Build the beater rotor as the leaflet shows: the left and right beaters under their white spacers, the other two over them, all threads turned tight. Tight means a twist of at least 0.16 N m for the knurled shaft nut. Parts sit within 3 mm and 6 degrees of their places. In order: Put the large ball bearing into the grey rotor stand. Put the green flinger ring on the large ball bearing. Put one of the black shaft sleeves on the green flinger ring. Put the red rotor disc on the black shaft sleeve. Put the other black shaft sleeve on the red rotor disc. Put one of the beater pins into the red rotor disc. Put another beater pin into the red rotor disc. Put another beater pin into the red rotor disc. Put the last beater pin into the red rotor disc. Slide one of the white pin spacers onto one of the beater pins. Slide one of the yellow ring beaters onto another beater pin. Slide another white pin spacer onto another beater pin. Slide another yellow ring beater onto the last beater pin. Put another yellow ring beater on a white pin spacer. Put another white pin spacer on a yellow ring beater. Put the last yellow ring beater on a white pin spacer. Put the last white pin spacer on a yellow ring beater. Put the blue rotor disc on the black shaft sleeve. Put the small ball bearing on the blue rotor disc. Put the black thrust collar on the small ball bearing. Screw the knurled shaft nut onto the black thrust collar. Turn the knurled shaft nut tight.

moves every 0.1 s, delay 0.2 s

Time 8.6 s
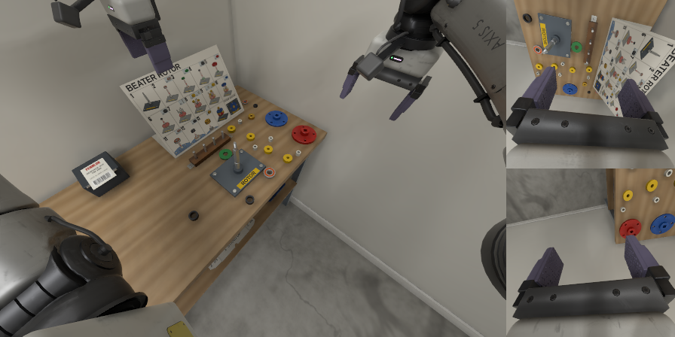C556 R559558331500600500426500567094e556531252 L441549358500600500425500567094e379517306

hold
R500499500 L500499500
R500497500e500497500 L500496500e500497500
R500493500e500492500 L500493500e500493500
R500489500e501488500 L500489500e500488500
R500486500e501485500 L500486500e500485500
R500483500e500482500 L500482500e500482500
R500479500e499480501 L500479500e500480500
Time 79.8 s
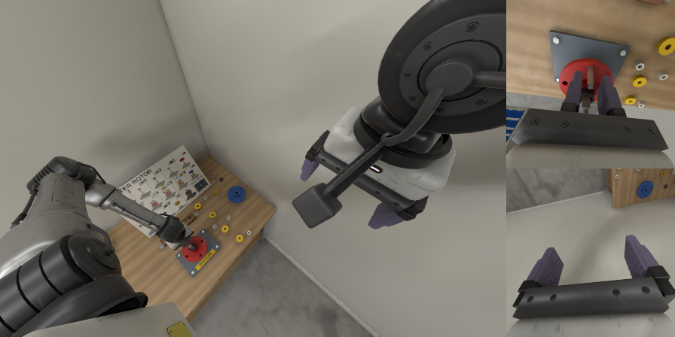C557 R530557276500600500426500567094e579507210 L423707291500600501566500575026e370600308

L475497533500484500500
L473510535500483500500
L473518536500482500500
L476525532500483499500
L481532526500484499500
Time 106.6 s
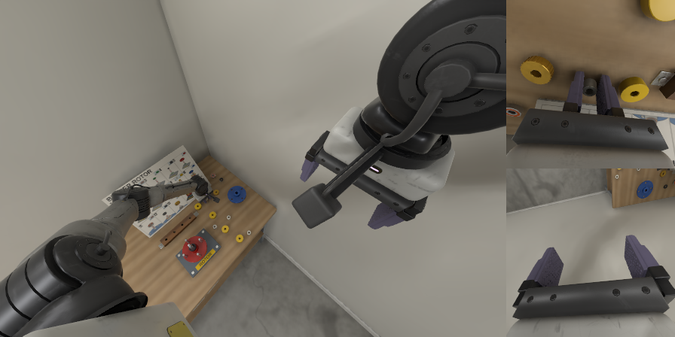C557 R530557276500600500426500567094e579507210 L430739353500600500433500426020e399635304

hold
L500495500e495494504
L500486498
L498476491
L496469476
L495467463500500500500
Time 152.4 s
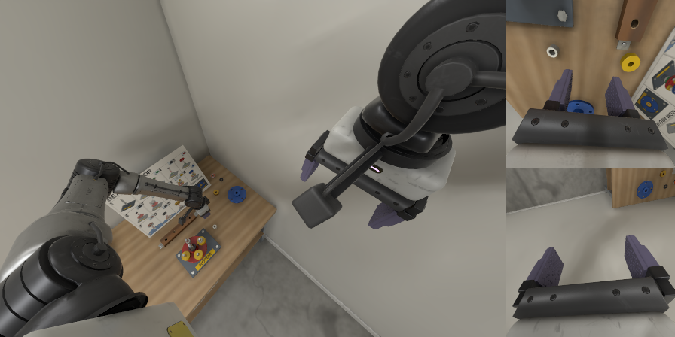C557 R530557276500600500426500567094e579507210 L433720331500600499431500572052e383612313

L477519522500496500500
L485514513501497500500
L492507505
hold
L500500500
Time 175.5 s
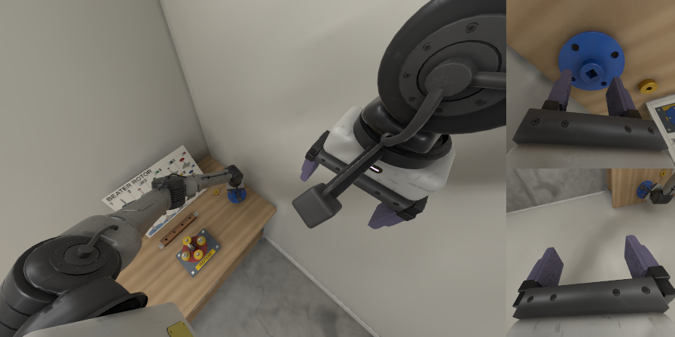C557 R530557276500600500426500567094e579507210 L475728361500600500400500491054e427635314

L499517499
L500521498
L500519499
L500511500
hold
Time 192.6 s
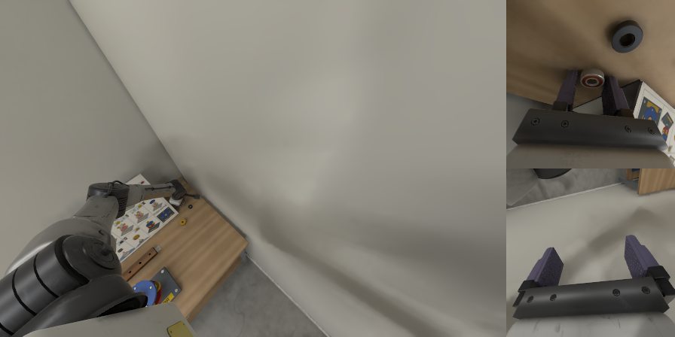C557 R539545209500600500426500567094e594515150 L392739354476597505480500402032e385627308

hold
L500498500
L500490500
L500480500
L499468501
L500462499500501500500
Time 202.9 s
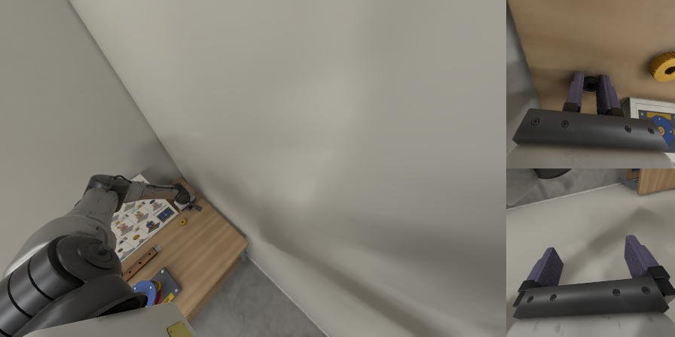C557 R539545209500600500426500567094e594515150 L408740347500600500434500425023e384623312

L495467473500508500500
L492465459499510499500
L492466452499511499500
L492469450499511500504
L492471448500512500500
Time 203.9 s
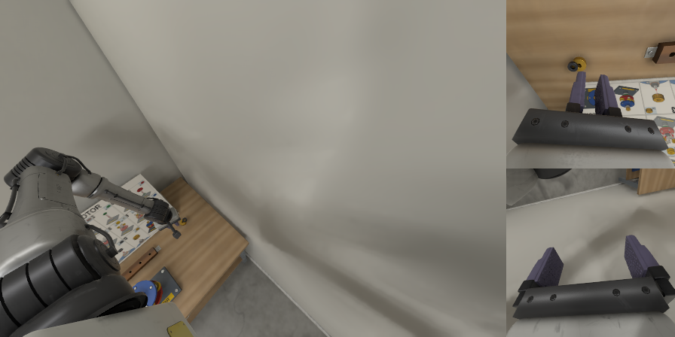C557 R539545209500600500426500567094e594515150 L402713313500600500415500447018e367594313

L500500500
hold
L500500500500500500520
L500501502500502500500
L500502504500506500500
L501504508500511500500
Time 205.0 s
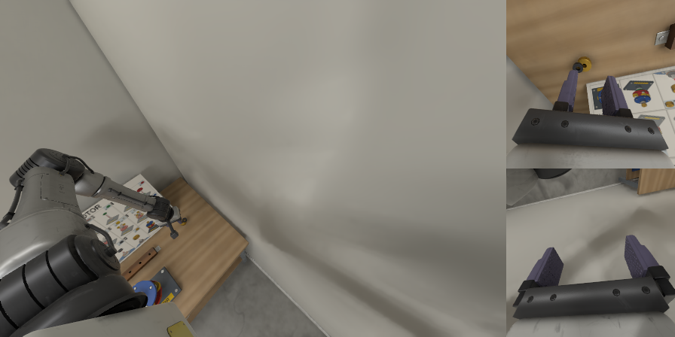C557 R539545209500600500426500567094e594515150 L403716318500600500405500468038e368597313

L502510511500519500500
L501510512500519500500
L501511511500519500500
L502512510500519500500
L501513508500519500500
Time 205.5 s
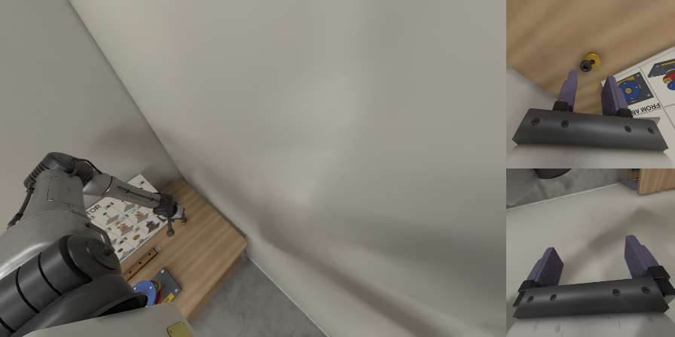C557 R539545209500600500426500567094e594515150 L404721324500600500400500497038e371601314

L501514507500518500500
L500514505500518500500
L501514504501517500500
L500511503501514500500
L500508502500510500500
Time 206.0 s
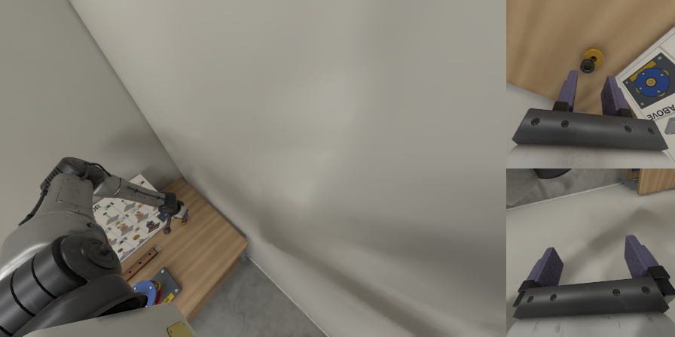C557 R539545209500600500426500567094e594515150 L404728328500600500406500533038e375608314

L500504500500506500500
hold
L500500500
hold
hold
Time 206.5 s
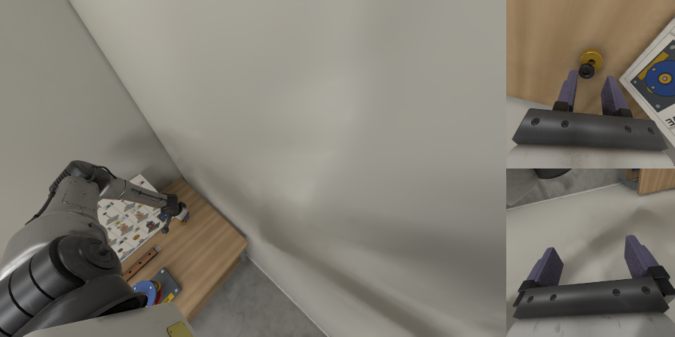C557 R539545209500600500426500567094e594515150 L405731328500600500411500545038e376610314

L501500500500503500500
L502499500500507500500
L503499500500511500500
L504499501500515500500
L504500501499515500500
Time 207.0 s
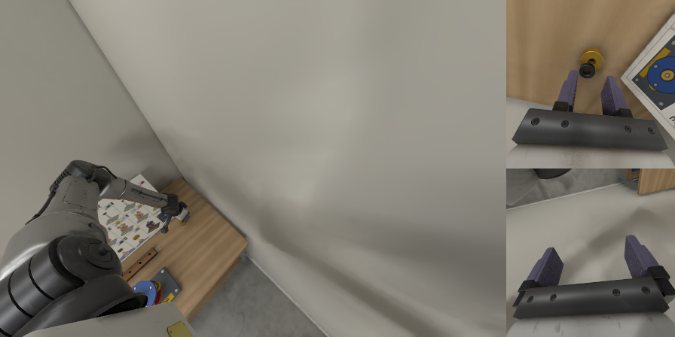C557 R539545209500600500426500567094e594515150 L405731329500600500415500552038e376610315

L503501500499512500500
L501501500500507500500
hold
hold
hold
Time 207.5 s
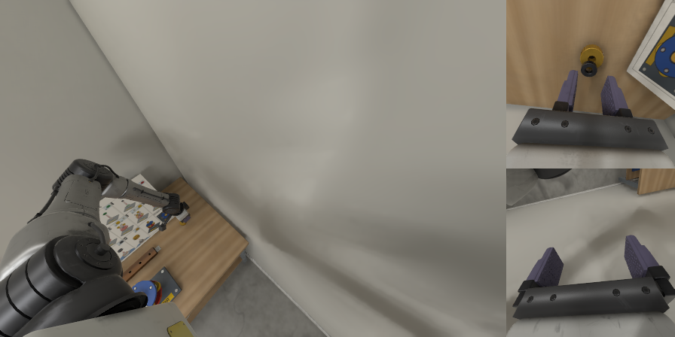C557 R539545209500600500426500567094e594515150 L406731329500600500425500567038e377610315

L499504495
L497508491
L497512492
L499513497
L500509499
hold
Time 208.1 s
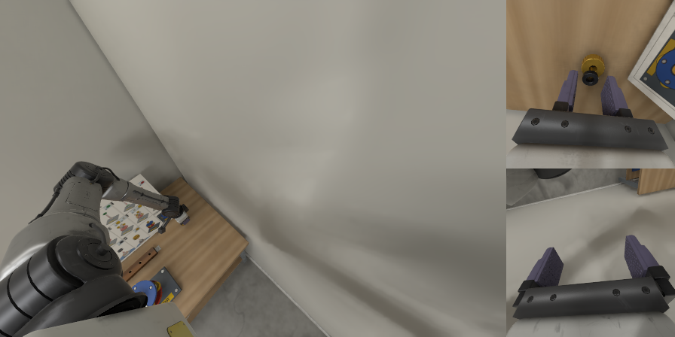C557 R539545209500600500426500567094e594515150 L406735326500600500425500566038e378613314

hold
hold
L500500500500500500479
hold
hold
hold
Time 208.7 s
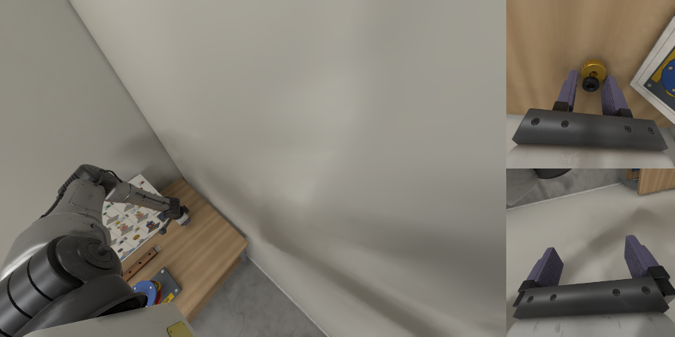C557 R539545209500600500426500567094e594515150 L405736326500600500425500566036e378614314

hold
hold
L500499500
L500491500500499500500
L500480498500498500500
L498468489500496500500
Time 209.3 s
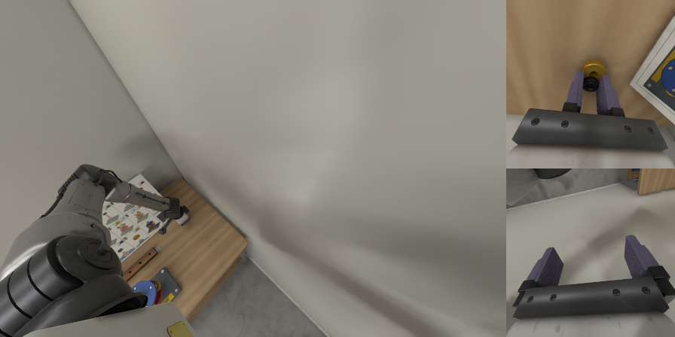C557 R539545209500600500426500567094e594515150 L405736326500600500425500566023e378614314

L496461477500494500500
L493460465500492500500
L492464459500491500500
L492469454499491499500
L492472451499491499500
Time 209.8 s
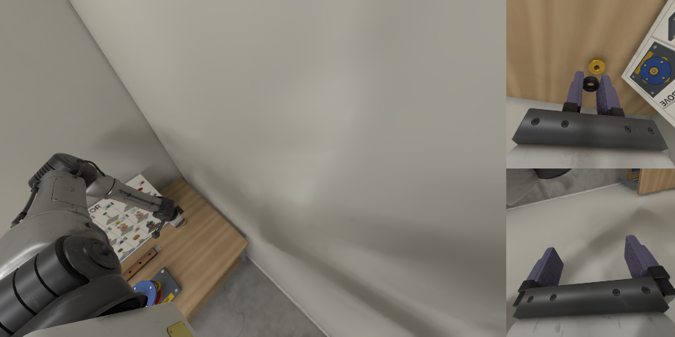C557 R539545209500600500426500567094e594515150 L404721318500600500420499560023e370600314

L491475449500491500500
L491477449500491500500
L491479448500492500500
L491480448499492500500
L491481447499491500500
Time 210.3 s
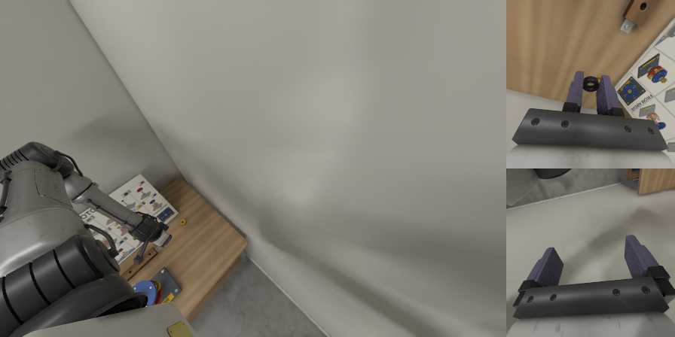C557 R539545209500600500426500567094e594515150 L399705291500600500411500545023e364588312

L490482448500491500500
L490484447500491500500
L490485446500491500500e493512487
L491487447500491500500e493516484
L492489450500492500500
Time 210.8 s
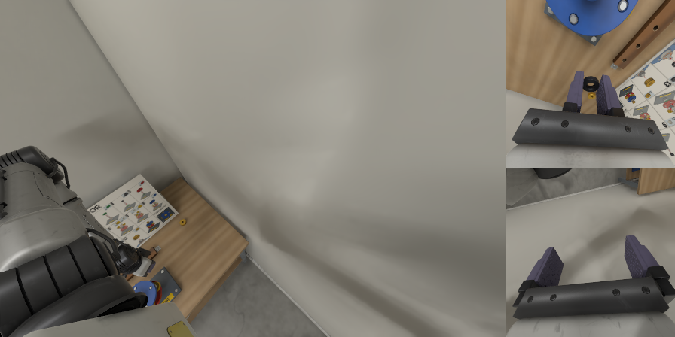C557 R539545209500600500426500567094e594515150 L394696263500600500405500531023e361590307

L493495460500494500500
L494499473500496500500
L497501487
hold
hold
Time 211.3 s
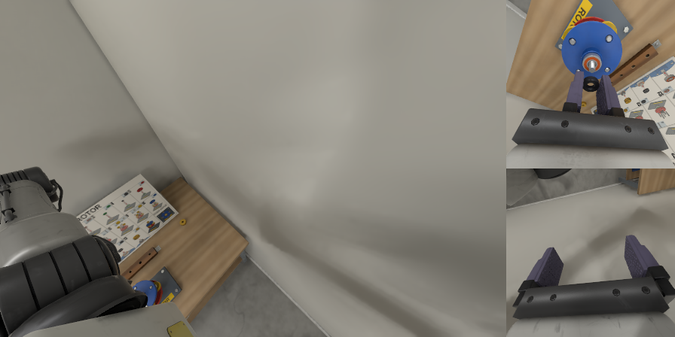C557 R539545209500600500426500567094e594515150 L390692243500600500402500520023e358597299

hold
L499506501
L499512501
L500514501
L500513500
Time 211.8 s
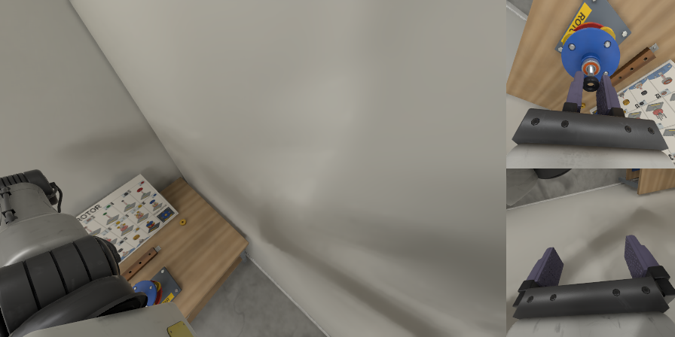C557 R539546209500600500426500567094e594515150 L390694243500600500402500520023e358598298

L500514500
L500514500
L500509500
hold
hold
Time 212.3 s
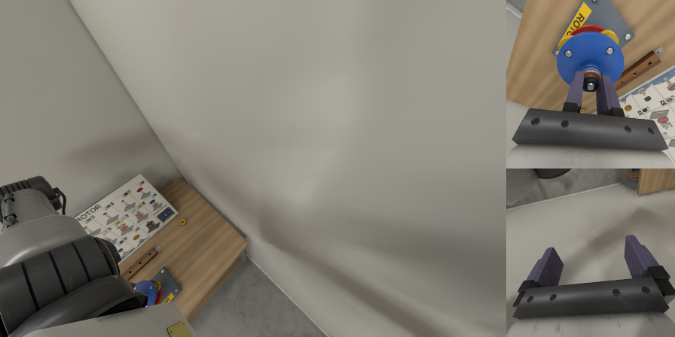C557 R539545209500600500426500567094e594515150 L390701243500600500402500520023e358602296

L500501500500500500524
hold
hold
hold
hold
hold
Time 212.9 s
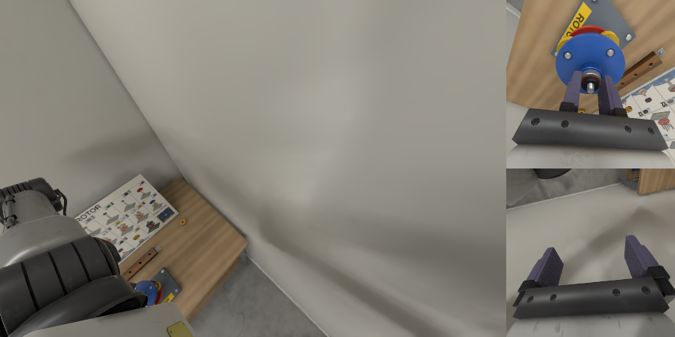C557 R539546209500600500426500567094e594515150 L390702243500600500402500520037e358602296

L500498501
L500491504500499500500
L501485510500497500500
L504489528500492500500
L507498546500488500500
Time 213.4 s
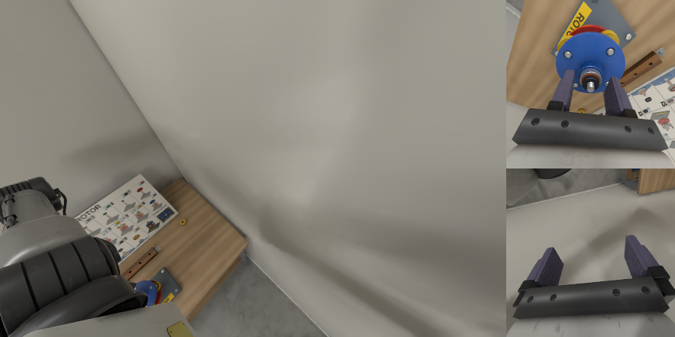C557 R539545209500600500426500567094e594515150 L390699244500600500402500519047e358599298

L509507556500486500500
L509512557500486500500
L509515557500486500500
L509516557500486500500
L509518556500486500500
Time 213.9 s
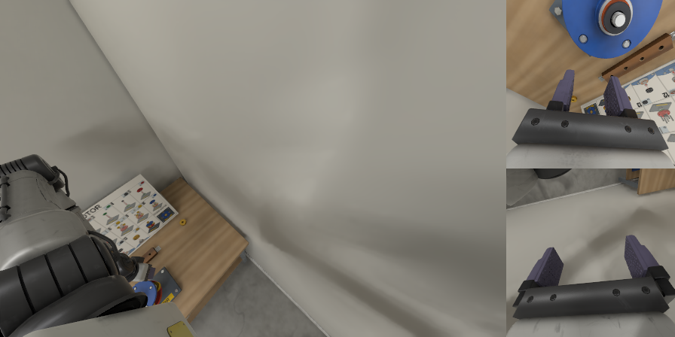C557 R539546209500600500426500567094e594515150 L393700265500600500400500500047e361592307

L509520555500485500500
L509522554500485500500
L508523553500486500500
L508525553500486500500
L508527552500486500500
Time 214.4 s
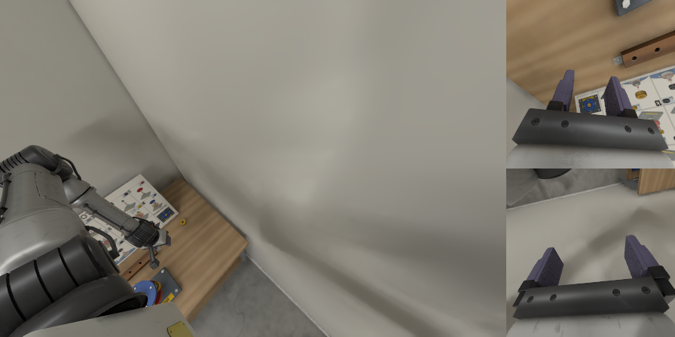C557 R539545209500600500426500567094e594515150 L399711297500600500404500472047e365593312

L508531548500486500500
L507533542500486500500e516531502
L505530529501489500500e516528502
L503524517501492500500e512523499
L500514505
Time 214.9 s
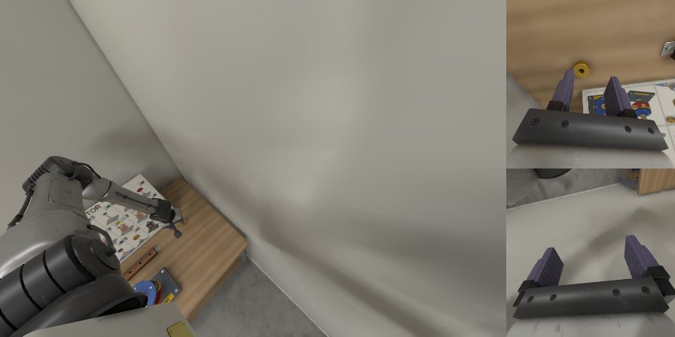C557 R539546209500600500426500567094e594515150 L402726321500600500414500449047e372606313

L499506501
hold
hold
L499508499
L499516500
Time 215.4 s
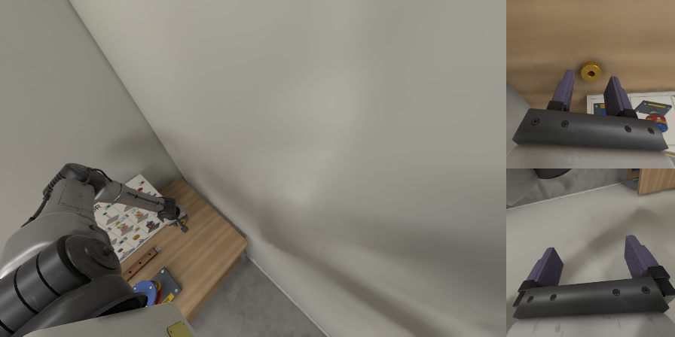C557 R539545209500600500426500567094e594515150 L403731324500600500416500445047e374610312

L500521499
L501519500
L500512500
hold
hold
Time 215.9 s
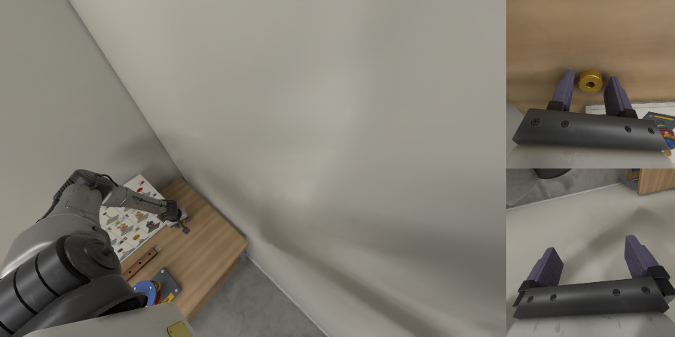C557 R539545209500600500426500567094e594515150 L403739324500600500416500445047e377617310

hold
L500500500500500500479
hold
hold
hold
hold
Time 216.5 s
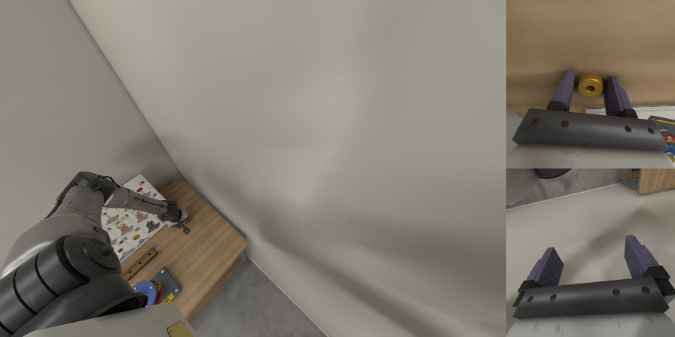C557 R539545209500600500426500567094e594515150 L403740324500600500416500445040e377617310

hold
L500498500
L500490500
L500480498500501500500
L498469489500504500500
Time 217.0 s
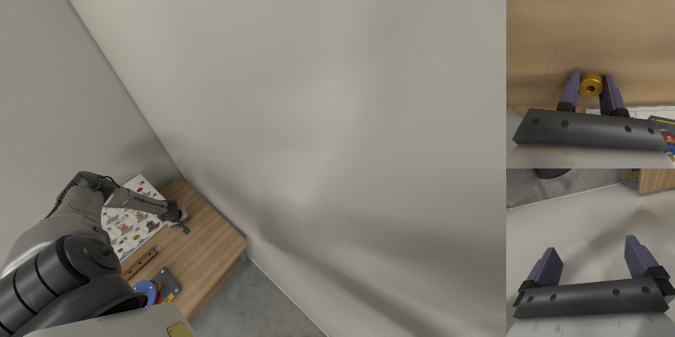C557 R539545209500600500426500567094e594515150 L403738324500600500416500445032e376616310

L496461478500507500500
L494459467500508500500
L494462461499509500500
L494467455499509500500
L493470453500508500500
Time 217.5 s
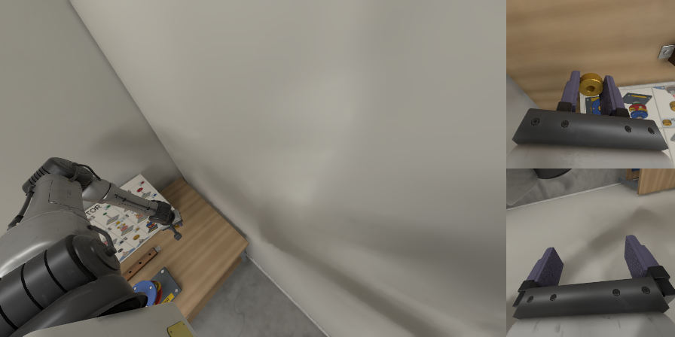C557 R539545209500600500426500567094e594515150 L401720312500600500411500455032e367599311

L492473451500508500500
L493474451499509500500
L493476451499509500500
L492477450500508500500
L492478449500508500500
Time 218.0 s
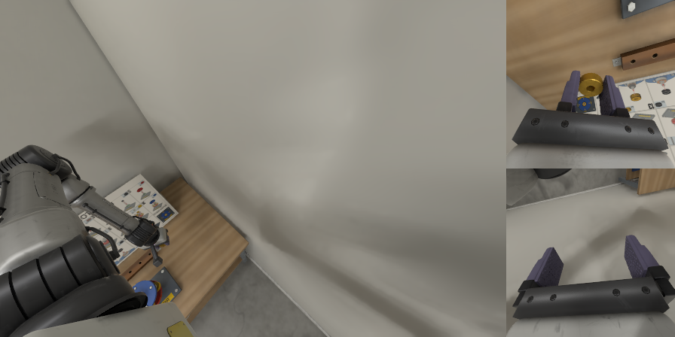C557 R539545209500600500426500567094e594515150 L397706287500600500405500469032e363589311

L492479448500509500500
L492481448500509500500
L492482448500509500500
L492484449500508500500e493512486
L492486451499508500500
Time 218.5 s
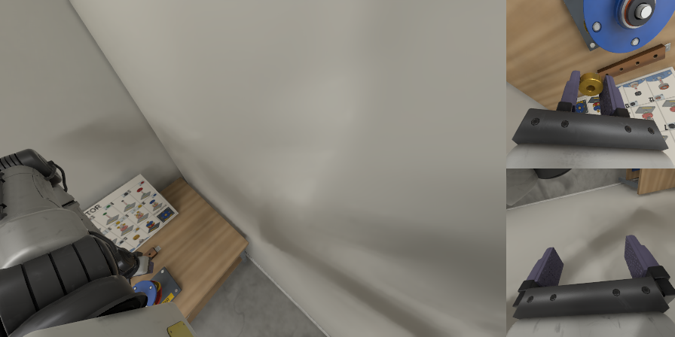C557 R539545209500600500426500567094e594515150 L393696263500600500402500483032e361589308

L494492461500506500500
L496498473500504500500
L498501487500502500500
L499500496
hold
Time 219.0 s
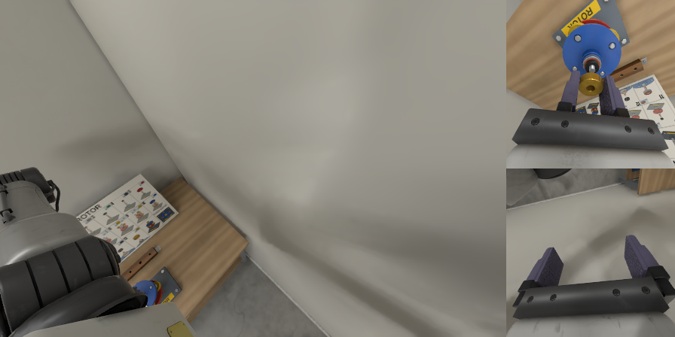C557 R539545209500600500426500567094e594515150 L390692243500600500400500494032e357596299

L500500500
L500501500
L500506501
L500512501
L500514501
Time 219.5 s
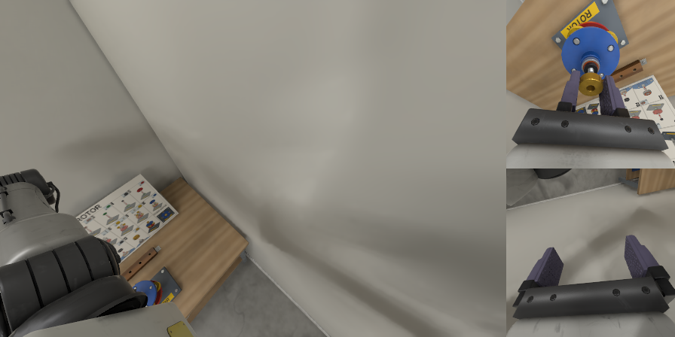C557 R539546209500600500426500567094e594515150 L390692243500600500400500494032e357596299

L500511500
L500506500
hold
hold
L500501500500500500492
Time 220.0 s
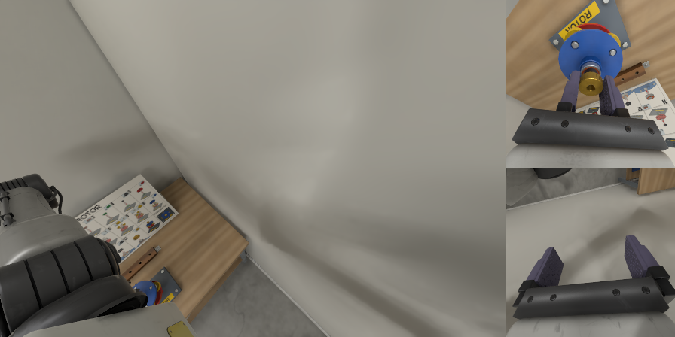C557 R539546209500600500426500567094e594515150 L390697243500600500400500494032e357599297

hold
L500501500500512500500
L500501500500534500500
L500501500500551500500
L500501500500556500500
L499501500500557500500
L499501500500558500500
